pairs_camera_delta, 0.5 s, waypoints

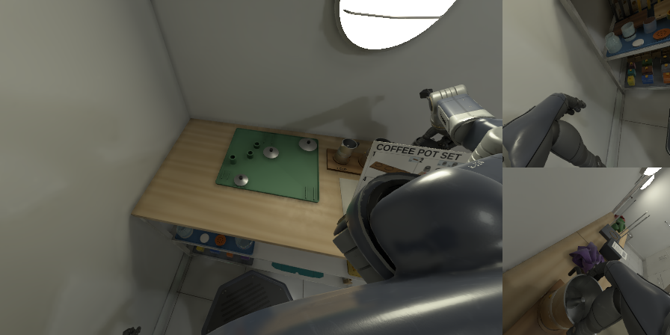R 671 -78 686, 0 60 80, 100 0 0, 80, tips 14 -6 124, 23 89 126, 6 89 127, -10 43 56, -22 42 51. L -376 615 605, 0 60 80, 50 69 -52, 96, tips 15 12 123, 21 -106 124, 4 -106 125, -13 -107 122, -28 -104 102. Base. Camera 1455, 0 -60 -80

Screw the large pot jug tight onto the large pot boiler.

R: position x=+0 y=-2 z=-2 rotation rx=+0.2 ry=-20.5 rz=-27.0 grip=-15 thumb thumb_x=+2 thumb_y=+42 thumb_z=+1 index index_x=-2 index_y=-29 index_z=-3 middle middle_x=+0 middle_y=-24 middle_z=-4 ring ring_x=+0 ring_y=+0 ring_z=+0 little little_x=+0 little_y=+0 little_z=+0 | L: position x=+0 y=+1 z=+0 rotation rx=+0.0 ry=+0.0 rz=+0.0 | base forward=+0 left=+0 turn_left=+0.0
